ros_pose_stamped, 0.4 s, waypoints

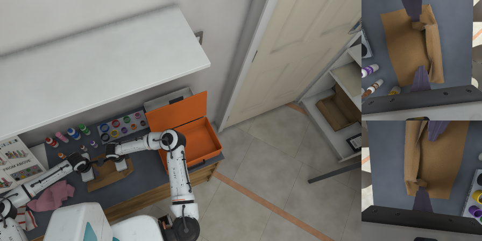R 455 -67 17, 0 -1 -100, 100 -2 0, 0. L 463 90 26, -1 0 -100, -100 1 1, 0. Base. Camera 63 -234 1281, 38 -15 -91, -38 -93 -1
right_pose: {position: {x: 0.4553, y: -0.0667, z: 0.0172}, orientation: {x: 0.714, y: 0.701, z: -0.003, w: 0.001}}
right_gripper: {position: 0.0000}
left_pose: {position: {x: 0.4629, y: 0.0902, z: 0.0256}, orientation: {x: 0.703, y: -0.711, z: -0.004, w: 0.004}}
left_gripper: {position: 0.0000}
base: {forward: 0.0000, left: 0.0000, turn_left: 0.000}

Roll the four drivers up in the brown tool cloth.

right_pose: {position: {x: 0.4623, y: -0.0669, z: 0.0173}, orientation: {x: 0.713, y: 0.702, z: 0.000, w: 0.001}}
right_gripper: {position: 0.0018}
left_pose: {position: {x: 0.4691, y: 0.0898, z: 0.0216}, orientation: {x: 0.702, y: -0.712, z: -0.002, w: 0.003}}
left_gripper: {position: 0.0015}
base: {forward: -0.0001, left: 0.0000, turn_left: 0.000}
